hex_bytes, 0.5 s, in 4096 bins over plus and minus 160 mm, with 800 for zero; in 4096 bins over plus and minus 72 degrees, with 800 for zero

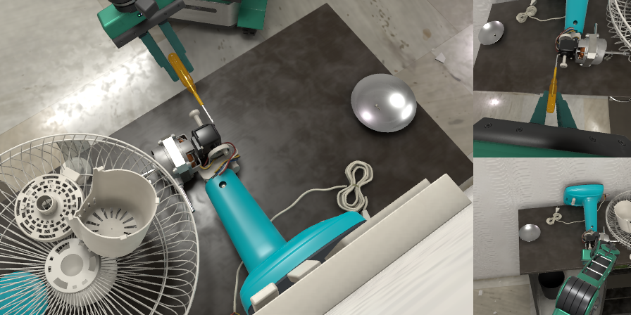R -107 843 483, 34 91 -23, -85 20 -49, 20. Camera 901, 0 94 35, 100 0 0

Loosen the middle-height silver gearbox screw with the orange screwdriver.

80183580DB917F898EFFF
